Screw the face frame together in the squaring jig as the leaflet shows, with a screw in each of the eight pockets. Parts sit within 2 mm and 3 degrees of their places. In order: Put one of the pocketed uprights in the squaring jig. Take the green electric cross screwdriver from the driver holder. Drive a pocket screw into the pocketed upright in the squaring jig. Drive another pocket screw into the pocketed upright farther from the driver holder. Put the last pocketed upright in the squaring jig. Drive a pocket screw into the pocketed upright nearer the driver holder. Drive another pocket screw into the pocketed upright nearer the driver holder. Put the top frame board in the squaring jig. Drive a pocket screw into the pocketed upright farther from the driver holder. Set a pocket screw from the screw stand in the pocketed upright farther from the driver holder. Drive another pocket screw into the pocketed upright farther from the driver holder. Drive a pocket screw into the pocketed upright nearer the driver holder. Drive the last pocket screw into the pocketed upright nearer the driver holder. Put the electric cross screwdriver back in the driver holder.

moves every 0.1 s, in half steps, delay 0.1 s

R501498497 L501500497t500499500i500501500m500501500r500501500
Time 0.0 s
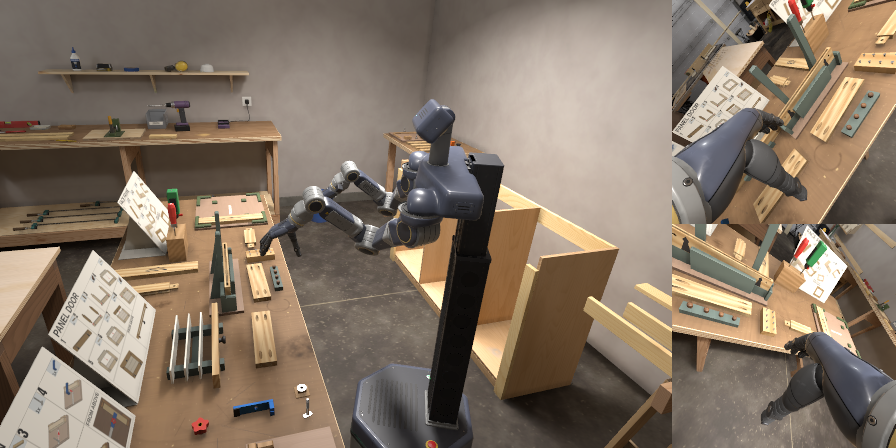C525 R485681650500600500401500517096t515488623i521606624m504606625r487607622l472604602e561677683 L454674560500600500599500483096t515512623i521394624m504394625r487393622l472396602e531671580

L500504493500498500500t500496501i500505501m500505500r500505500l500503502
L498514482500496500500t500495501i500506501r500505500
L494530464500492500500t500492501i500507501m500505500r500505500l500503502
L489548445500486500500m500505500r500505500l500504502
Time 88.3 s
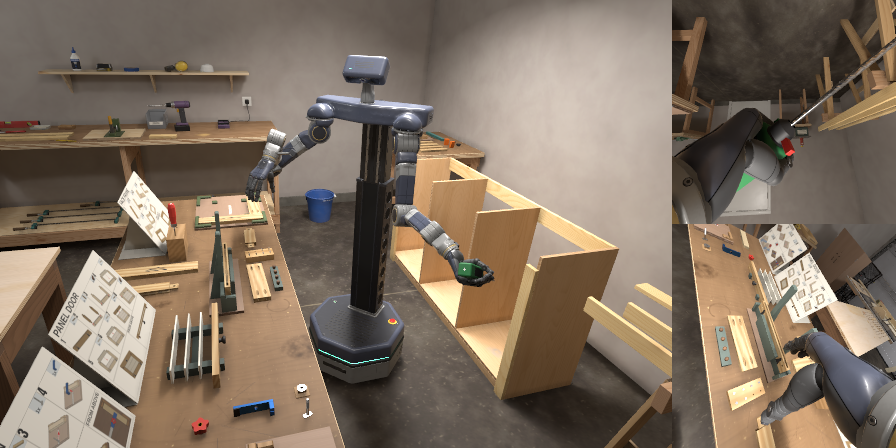C525 R427656647500600500451500413096t515488623i521606624m504606625r487607622l472604602e421652730 L620671524575477438513413548000t516464619i520450623m505457620r488452619l471438609e572672640

hold
hold
R498510494500504500500t500505501i500496501m500495500r500495500l500497502
R498526482500510500500t500512501i500488501m500488500r500488500l500491505
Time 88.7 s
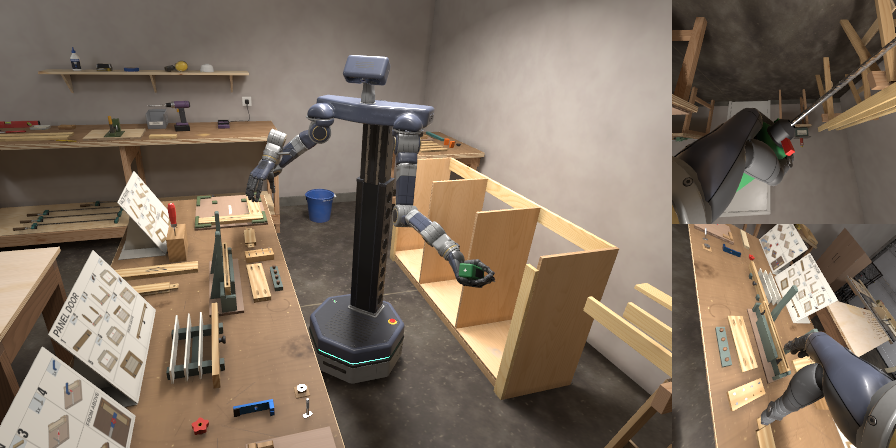C525 R427656647500600500452500413096t515488623i521606624m504606625r487607622l472604602e421652730 L621671524575478438513413548000t516464619i520450623m505457620r488452619l471438609e572672640

R498548463500518500500t500508501i500493501m500489500
R498564447500524500500t500505500i500496500m500495500r500495500l500497502
R497576438498528501500t500504500i500499500r500498500l501499501
R494580435498532501500t500513501i500493501m500498500e519516455
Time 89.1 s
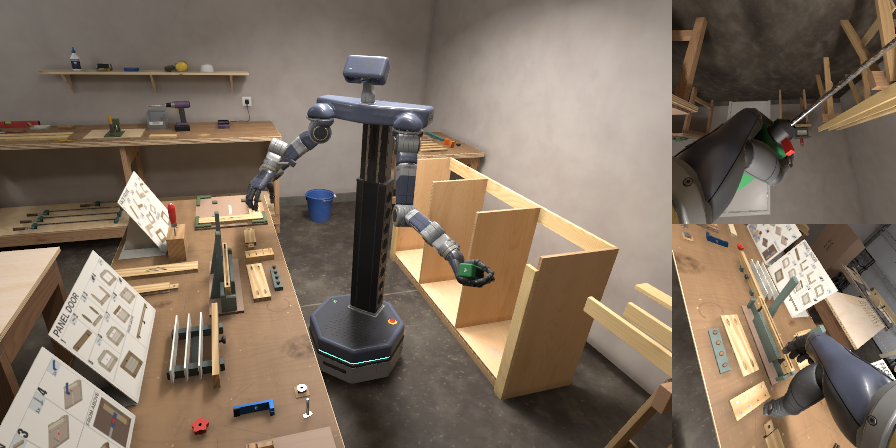C525 R426666639501600501441501419083t515498624i521596626m504595625r488595622l472596606e424656725 L621671524575478438513413548000t516464619i520450623m505457620r488452619l471438609e572672640

R496580434498532501500t500503500i500499500m500499500e517510449
R496580434498532501500t500497500e520510445
R497582436498532501500i500502499e524508440
R494582435498532501500e523504436
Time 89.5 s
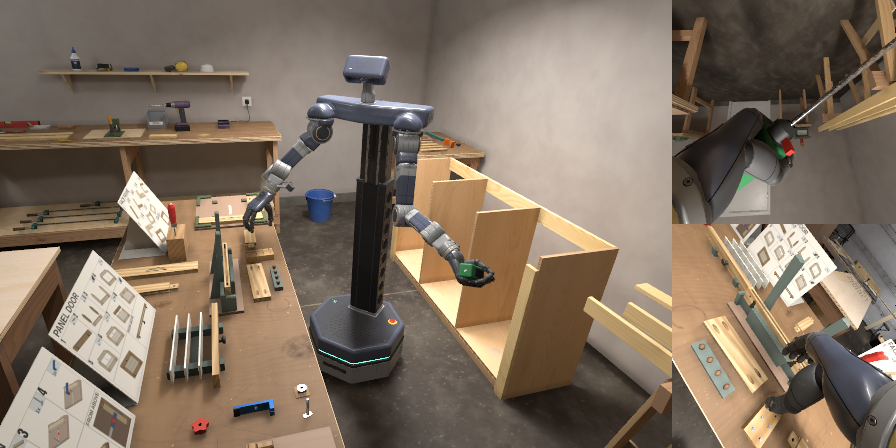C525 R425684624501600501424501435075t515503625i521593626m504594625r488594622l473595607e428659714 L621671524575478438514413548000t516464619i520450623m505457620r488452619l471438609e572672640

R494580435498530501500e525498430
R494578435498530501500e529492425 Lt499475490l502502499
R496576437498530501500e534486422
R496570441498528501500e536482423
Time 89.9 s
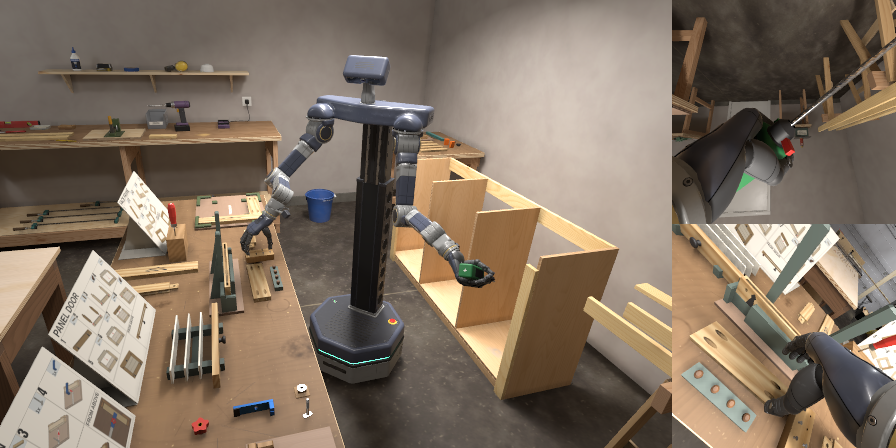C525 R425702609500600501411501455079t515500625i521594625m504594625r488594622l473595607e434658699 L621671524575478438514413548000t516464619i520450623m505457620r488452619l471438609e572672640

R497552457498522501500e532482438 Ll501500500
R498532475497514499500
R498512489
R497502499498502501500
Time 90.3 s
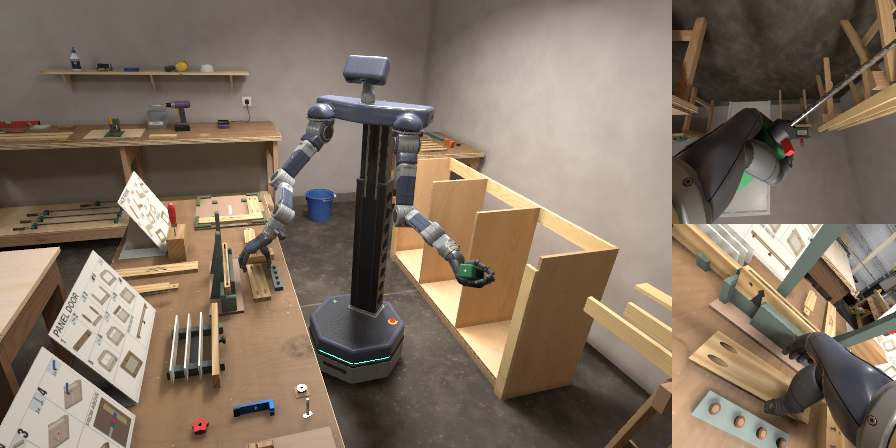C525 R424714599500600501405500470079t515500625i521594625m504594625r488594622l473595607e440655686 L621672523575478438514413548000t516464619i520450623m505457620r488452619l471438609e572672640

hold
hold
hold
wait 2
R499496506
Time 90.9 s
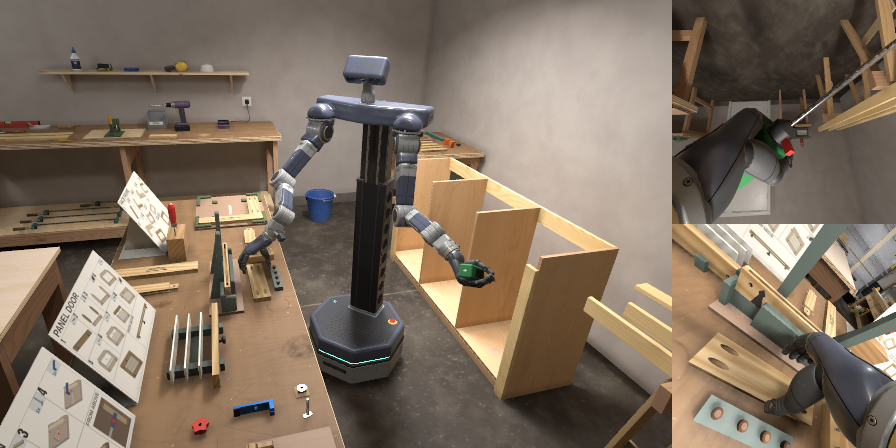C525 R424715598500600500404500470079t515500625i521594625m504594625r488594622l473595607e441655685 L621672523575478438513413548000t516464619i520450623m505457620r488452619l471437609e572672640

hold
Ll500501500
hold
hold
R499514503
